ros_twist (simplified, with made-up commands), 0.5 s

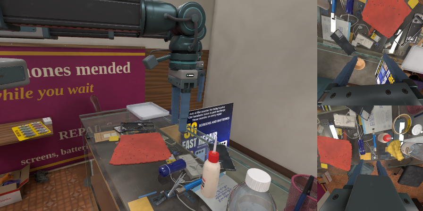R 691 214 193, 0 0 -100, 52 -86 0, 39. L 694 488 193, -1 0 -100, -91 41 1, 80. Camera 735 -211 378, -21 93 -31, 97 23 3

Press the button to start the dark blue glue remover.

right_twist: {linear: {x: -0.040, y: 0.087, z: -0.001}, angular: {x: 0.02, y: 0.00, z: 0.33}}
right_gripper: {position: 0.039}
left_twist: {linear: {x: 0.164, y: -0.053, z: -0.001}, angular: {x: 0.00, y: -0.01, z: 0.70}}
left_gripper: {position: 0.080}
